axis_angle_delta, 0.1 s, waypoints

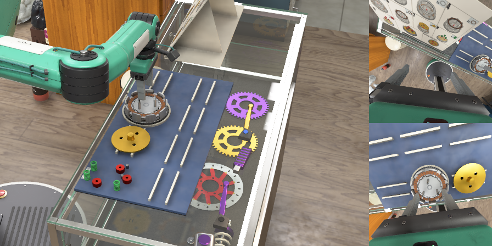R 530 -91 99, 1 1 -100, -25 -97 -1, 59. L 559 290 304, 0 0 -100, 0 -100 0, 110. Base. Camera 626 -1501 1170, 1 76 -65, 100 0 2

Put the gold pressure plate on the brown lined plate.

right position: -0.5 -1.8 0.3; rotation: 0.49 0.86 0.13 0.1; gripper: 3.6
left position: 0.0 0.0 0.0; rotation: 0.71 -0.71 -0.02 0.1
base: 0.0 0.0 0.0
